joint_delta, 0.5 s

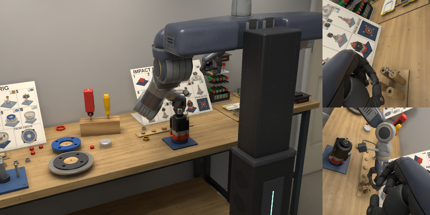R joints 57 92 -88 86 118 -66 -48, 501 -197 273, -2 0 -100, 31 95 -1, 6, tips 17 32 107, 18 63 108, 7 43 74, -10 40 66, -21 39 59. L joints -4 50 -45 45 54 -47 -31, 607 -92 60, 5 -9 -99, -55 83 -10, 0, tips 18 -37 105, 19 -53 108, 7 -44 70, -10 -40 62, -21 -40 56. Torso joints 666. Base. Camera -891 692 743, 85 -38 -36, -42 -91 -2

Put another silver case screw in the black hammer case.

Rt500499500i500500500m500500500r500501499l500500500 L517514500559477446546501t500497498i501505498m500500494r500499495l500499496 B500500500
